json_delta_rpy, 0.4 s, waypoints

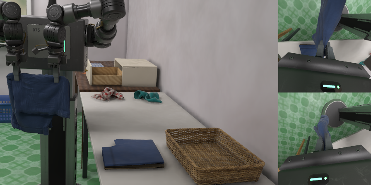R 370 -86 351, -17 0 -99, -99 0 17, 7. L 371 86 351, -17 0 -99, -99 0 17, 8. Base. Camera 1787 377 666, -97 6 -24, 4 100 6

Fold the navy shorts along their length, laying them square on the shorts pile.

{"right": {"position": {"x": 0.4, "y": -1.1, "z": -0.7}, "rotation": {"roll": 0.3, "pitch": 0.1, "yaw": 0.1}, "grip": 0.04}, "left": {"position": {"x": 1.1, "y": -0.7, "z": 0.7}, "rotation": {"roll": 0.0, "pitch": 0.2, "yaw": 0.2}, "grip": 0.05}, "base": {"forward": 97.1, "left": 0.1, "turn_left": 0.1}}
